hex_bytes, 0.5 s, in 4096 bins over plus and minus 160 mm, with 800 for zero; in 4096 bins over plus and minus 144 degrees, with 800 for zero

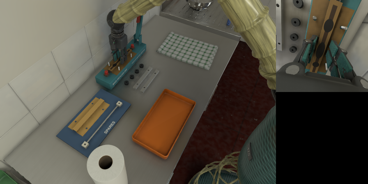R -103 752 837, 0 100 0, -85 0 52, 36. Base. Camera 832, -1 78 62, 100 1 0

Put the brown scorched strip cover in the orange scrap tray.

8068058097FF7FA800DBD800800800
